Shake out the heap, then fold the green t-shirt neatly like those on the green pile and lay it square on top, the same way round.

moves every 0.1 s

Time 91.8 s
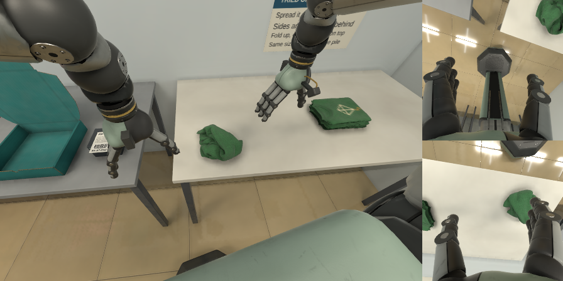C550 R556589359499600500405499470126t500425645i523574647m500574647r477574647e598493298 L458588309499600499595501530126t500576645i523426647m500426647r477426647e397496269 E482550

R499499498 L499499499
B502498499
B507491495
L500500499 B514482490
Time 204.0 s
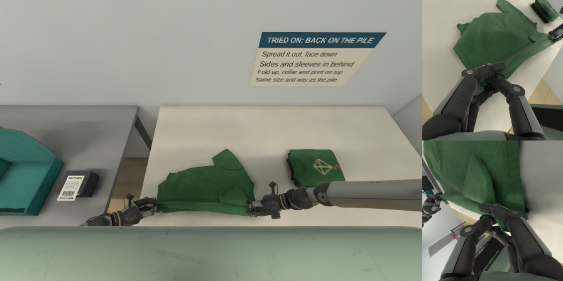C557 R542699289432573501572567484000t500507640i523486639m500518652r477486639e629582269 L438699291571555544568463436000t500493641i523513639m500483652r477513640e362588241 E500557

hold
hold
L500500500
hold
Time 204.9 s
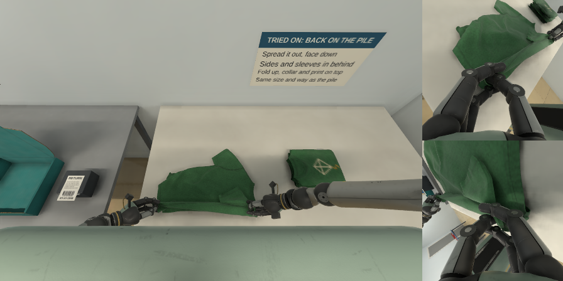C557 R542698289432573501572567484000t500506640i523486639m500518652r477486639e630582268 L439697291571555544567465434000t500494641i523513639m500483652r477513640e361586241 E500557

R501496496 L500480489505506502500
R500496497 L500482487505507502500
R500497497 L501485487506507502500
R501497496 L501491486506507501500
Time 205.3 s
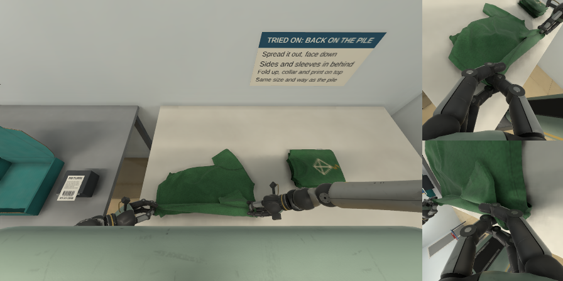C557 R542697288432573501572567484000t500507640i523486639m500518652r477486639e630581268 L439689286574554541561473426000t500494641i523513639m500483652r477513640e358580240 E500557

R501498495 L500496484506507502500
R500498495 L501498481506508502500
R500498495 L502499479506508502500
R501498495 L501500478506507502500
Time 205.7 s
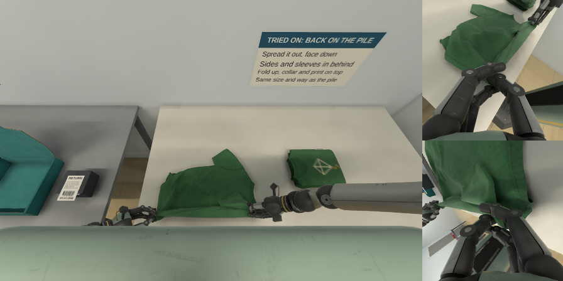C557 R542696286432573501572567484000t500506640i523486639m500518652r477486639e631580267 L439688279577552538554480418000t500494641i523513639m500483652r477513640e357578239 E500557

R501499495 L501500479506507502500
R500500496 L501501480506507502500
R500500496 L501502481506506502500t500484488
R500500496 L501506482505506501500
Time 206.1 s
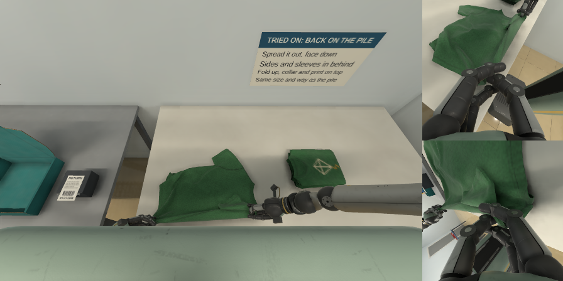C557 R542696285432573501572567484000t500506640i523486639m500518652r477486639e631580266 L440689270579551534544491411000t500493641i523513639m500482653r477513640e357578238 E500557

R500500496 L501510483504506501500
R500501496 L501513483504506502500
R501501497 L501515485505505502500
R501501498 L500513488504504501500
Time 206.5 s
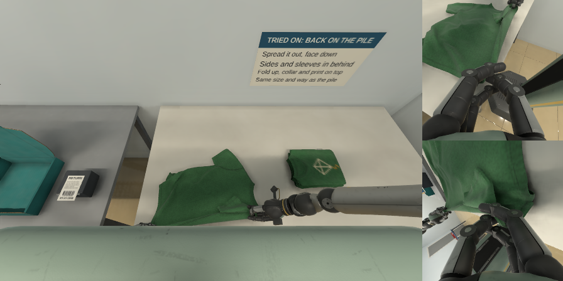C557 R542697283432573501572567484000t500507640i523486639m500518652r477486639e631580266 L440694263581550531537498407000t500493640i523513639m500482653r477513640e359582237 E500557

R501501498 L500510491503503501500
L500505495501502501500
L500501498
R500499500
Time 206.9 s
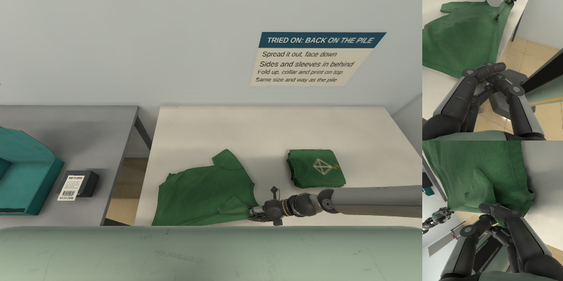C557 R542697283432573501572567484000t500506640i523486639m500518652r477486639e631581266 L440697261581550529534500406000t500493640i523513639m500482653r477513640e360585237 E500557

hold
hold
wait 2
R500500500
hold
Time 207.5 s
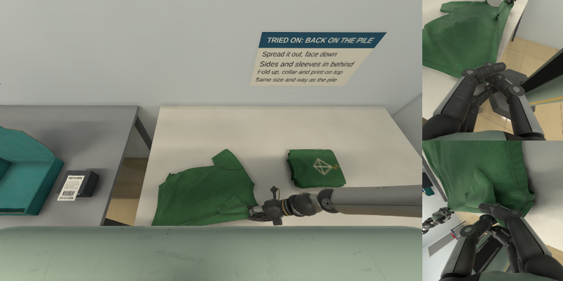C557 R542697283432573501572567484000t500506640i523486639m500518652r477486639e631581266 L440697261581550529534500406000t500493640i523513639m500482653r477513640e360584237 E500557

hold
hold
hold
hold
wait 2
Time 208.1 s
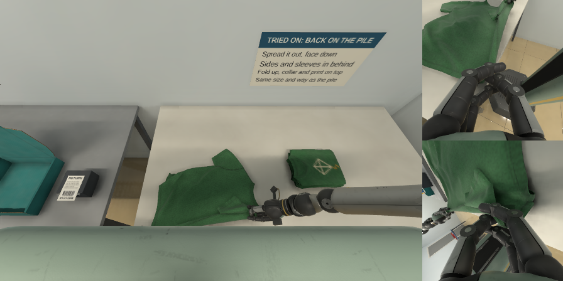C557 R542697283432573501572567484000t500506640i523486639m500518652r477486639e631581266 L440697261581550529534500406000t500493640i523513639m500482653r477513640e360584237 E500557

hold
hold
hold
hold
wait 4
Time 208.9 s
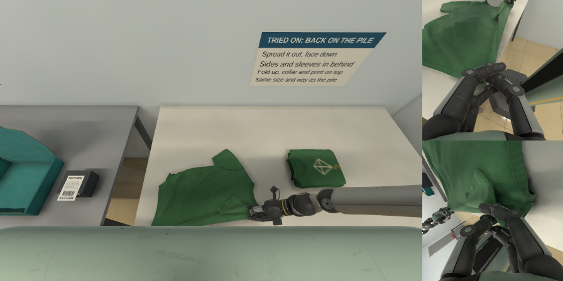C557 R542697283432573501572567484000t500507640i523486639m500518652r477486639e631581266 L440697261581550529534500406000t500493640i523513639m500482653r477513640e360584237 E500557

L500499500499498500500
R500499500 L500499501497496499500
L500498504495493498500
R500499501 L500498506494491497500
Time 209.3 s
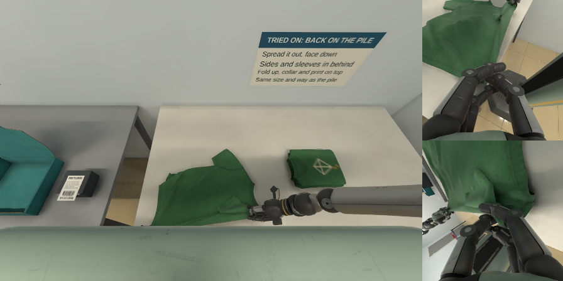C557 R542697284432573501572567484000t500506640i523486639m500518652r477486639e631581266 L440697262581551531538497407000t500493640i523513639m500482653r477513640e360584236 E500557

R501500501 L500498507493491497500e500500501
R501500502 L500498508493491497500e500500502
L499498510493490497500
R500500502 L499498509493490497500
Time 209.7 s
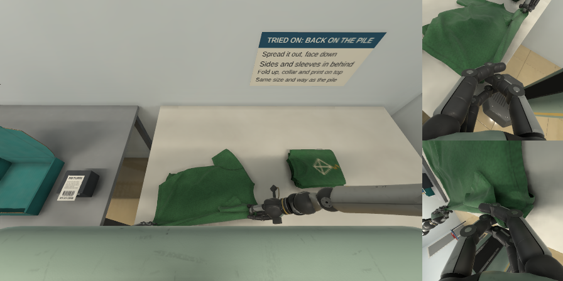C557 R542697285432573501572567484000t500506640i523486639m500518652r477486639e631581266 L440696266578551537551484416000t500492640i523513639m500482653r477513640e360585236 E500557

R500500502 L500498510493490497500
R500500502 L500499511493491497500
R501500502 L500500513493491497500
R501500503 L499500515493490497500
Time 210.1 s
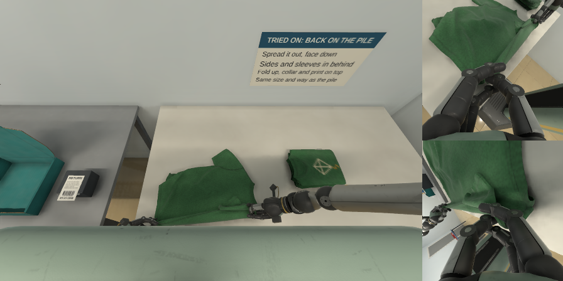C557 R542697286432573501572567484000t500507640i523486639m500518652r477486639e630581267 L440696272574552542561472426000t500493640i523513639m500482653r477513640e360585236 E500557

R501501504 L499501515493490498500
R500501503 L499501516493491498500
R500501503 L500501516494492497500
R500502504 L500502516495493498500
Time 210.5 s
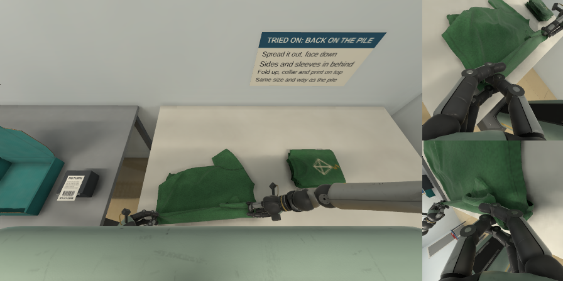C557 R542698287432573501572567484000t500506640i523486639m500518652r477486639e630582268 L439697278571554546569464437000t500492640i523513639m500482653r477513640e361586236 E500557

R500502504 L499504516495494498500
R499502503 L499506516496494498500
R499502503 L499505514497495499500
R500502502 L500504509498497500500
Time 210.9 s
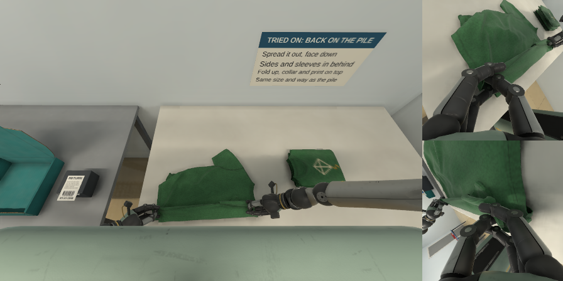C557 R541699290432573501572567484000t500506640i523486639m500518652r477486639e629583269 L439699286568555549573457447000t500492640i523513639m500482653r477513640e362589237 E500557

L500502504
hold
L500499499500500500500
hold
hold
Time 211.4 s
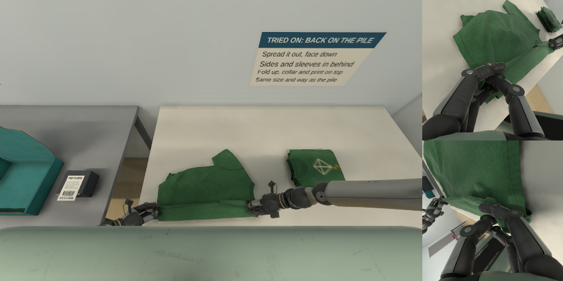C557 R542700290432573501572567484000t500507640i523486639m500518652r477486639e629583269 L439700287567555549574457448000t500493640i523513639m500482653r477513640e362589237 E500557

hold
hold
R500499499
R500495499
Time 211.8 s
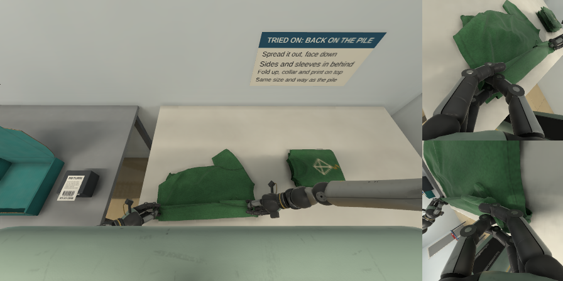C557 R541699290432573501572567484000t500506640i523486639m500518652r477486639e629583269 L439700287567555549574457448000t500492640i523513639m500482653r477513640e362589237 E500557

R500490500
R500484501
R499480501
R499480502
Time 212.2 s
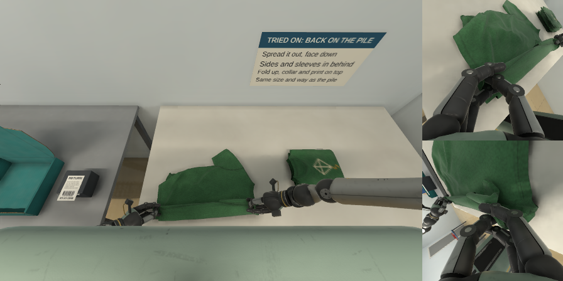C557 R541693290432573501572567484000t500506640i523486639m500518652r477486639e631579268 L439700287567555549574457448000t500492640i523513639m500482653r477513640e362589237 E500557

R499482503
R499481505e504487502
R499482507e502489504
R498483511e502491503
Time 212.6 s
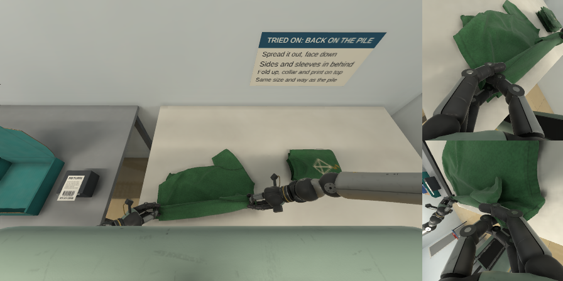C557 R541685293432573501572567484000t500507640i523486639m500518652r477486639e633574268 L439700287567555549574457448000t500493640i523513639m500482653r477513640e362589237 E500557

R498484514e501493503
R498486516e500495504
R498490517
R498496519
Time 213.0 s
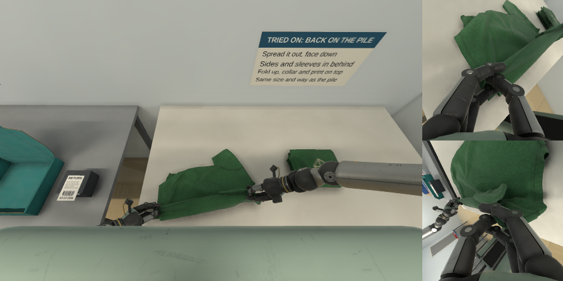C557 R540680300432573501572567484000t500506640i523486639m500518652r477486639e633572270 L439700287567555549574457448000t500492640i523513639m500482653r477513640e362589237 E500557

R499500521
R499502520
R499503515
R500508505
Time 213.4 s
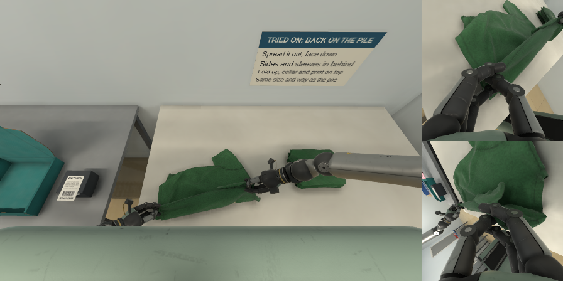C557 R539681308432573501572567484000t500506640i523486639m500518652r477486639e630573274 L439700287567555549574457448000t500492640i523513639m500482653r477513640e362589237 E500557

R502512496
R503515489
R504516486
R503514484500500500500
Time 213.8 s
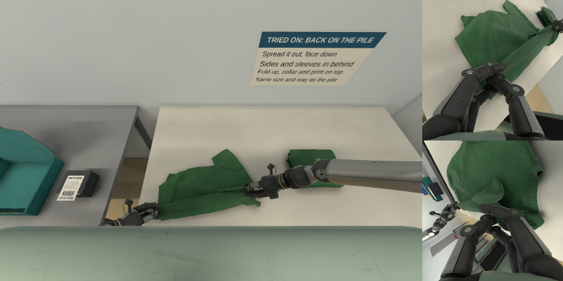C557 R540688304432573501572567484000t500507640i523486639m500518652r477486639e629576274 L439700287567555549574457448000t500493640i523513639m500482653r477513640e362589237 E500557

R503511484
R503510483
R503510481
R503509480
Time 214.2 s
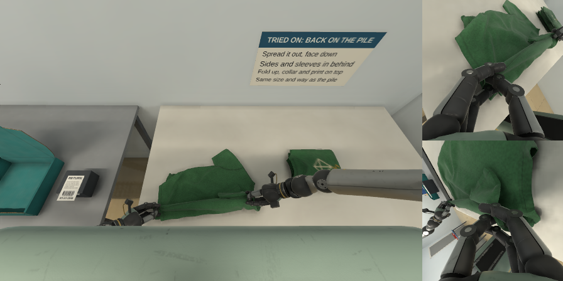C557 R541693297432573501572567484000t500506640i523486639m500518652r477486639e630578271 L439700287567555549574457448000t500492640i523513639m500482653r477513640e362589237 E500557

R503509481
R502510484
R501511486
R500511491
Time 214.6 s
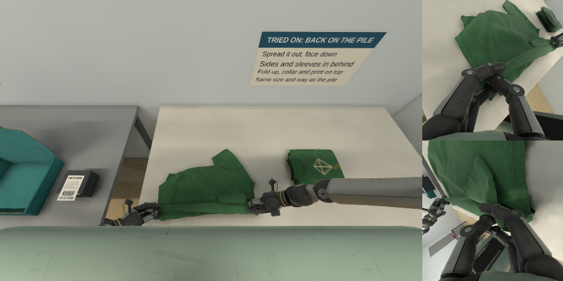C557 R542697291432573501572567484000t500506640i523486639m500518652r477486639e630581269 L439700287567555549574457448000t500492640i523513639m500482653r477513640e362589237 E500557

R499510494
hold
R501501499
R501500499
hold
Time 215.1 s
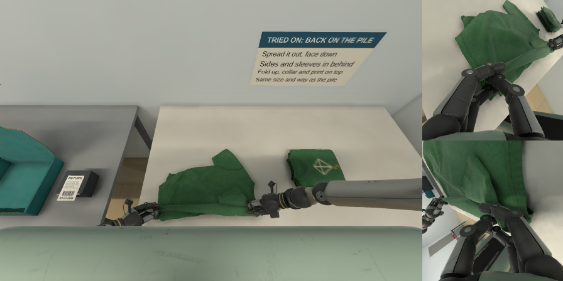C557 R541699290432573501572567484000t500507640i523486639m500518652r477486639e629583269 L439700287567555549574457448000t500493640i523513639m500482653r477513640e362589237 E500557

hold
L500496497501501500500
R500499499 L500491494503503501500
L501487490504506502500
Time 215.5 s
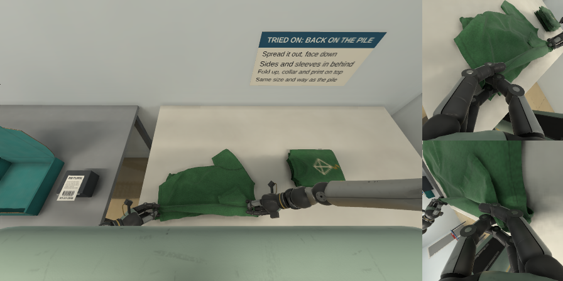C557 R541699290432573501572567484000t500506640i523486639m500518652r477486639e629583269 L439698286568555549573458446000t500492640i523513639m500482653r477513640e362588237 E500557

L501485486505507502500
L501488485506508502500
L502491483506508503500
L502494481506509503500
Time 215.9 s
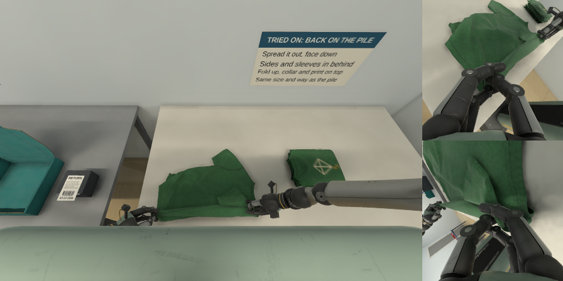C557 R541699290432573501572567484000t500506640i523486639m500518652r477486639e629583269 L440693280571554545568466435000t500492640i523513639m500482653r477513640e359583236 E500557

L502496480506509503500
L502497479506509503500
L502498479506509502500
L502501479506509502500
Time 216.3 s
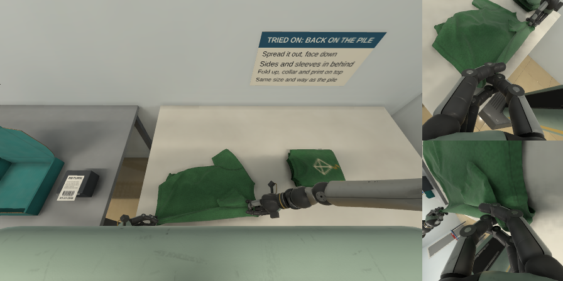C557 R541699290432573501572567484000t500507640i523486639m500518652r477486639e629583269 L441692271575553540559475423000t500493640i523513639m500482653r477513640e358581236 E500557

L502504479506508503500
L502509480506508503500
L501513482505507502500t500486489e505510502
L500513488504506502500
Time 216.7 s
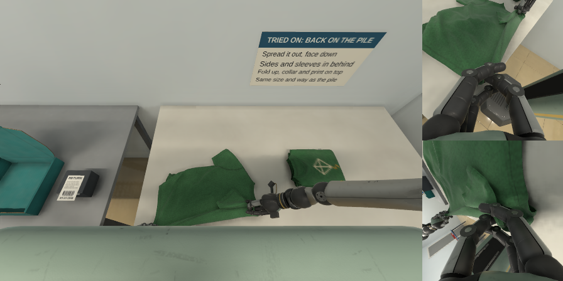C557 R541700290432573501572567484000t500506640i523486639m500518652r477486639e629583269 L442696263577552536550484415000t500492640i523513639m500482653r477513640e360584235 E500557

L499510498503505501500
L498505506499499500500
L498500513495493498500
L499497514493491497500
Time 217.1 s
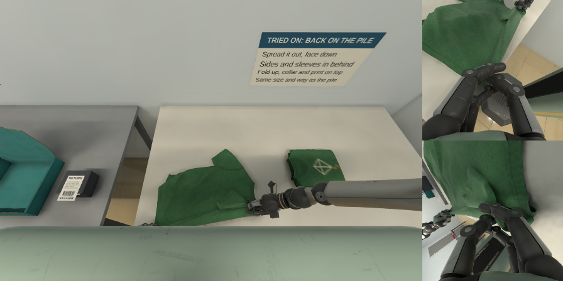C557 R541700290432573501572567484000t500506640i523486639m500518652r477486639e628583269 L441698265577552536551482416000t500493640i523513639m500482653r477513640e361586236 E500557

L499496515493490497500
L498497515493490497500
L498498516493490497500
L498499516493489497500
